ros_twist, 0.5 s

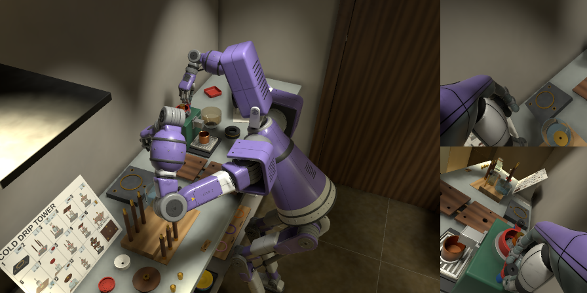R 583 -333 218, 0 1 -100, 11 99 1, 17, tips 15 30 125, 24 62 126, 6 63 125, -10 41 66. L 418 251 384, 0 0 -100, -99 15 0, 43, tips 15 -18 124, 24 -75 126, 6 -76 125, -10 -40 66. Base. Camera -230 1179 1313, 30 -71 -64, -92 -39 1

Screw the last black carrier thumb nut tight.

right_twist: {linear: {x: -0.001, y: -0.001, z: -0.001}, angular: {x: -0.01, y: 0.00, z: -1.26}}
right_gripper: {position: 0.000}
right_thumb: {thumb_x: 0.006, thumb_y: 0.046, thumb_z: -0.019}
right_index: {index_x: -0.003, index_y: -0.024, index_z: -0.010}
right_middle: {middle_x: -0.002, middle_y: -0.021, middle_z: -0.010}
right_ring: {ring_x: 0.000, ring_y: 0.000, ring_z: -0.007}
left_twist: {linear: {x: 0.000, y: 0.000, z: 0.000}, angular: {x: 0.00, y: 0.00, z: 0.00}}
left_gripper: {position: 0.042}
left_thumb: {thumb_x: 0.000, thumb_y: 0.000, thumb_z: 0.000}
left_index: {index_x: 0.000, index_y: 0.000, index_z: 0.000}
left_middle: {middle_x: 0.000, middle_y: 0.000, middle_z: 0.000}
left_ring: {ring_x: 0.000, ring_y: 0.000, ring_z: 0.000}
cmd_vel: {linear: {x: 0.000, y: 0.000}, angular: {z: 0.000}}
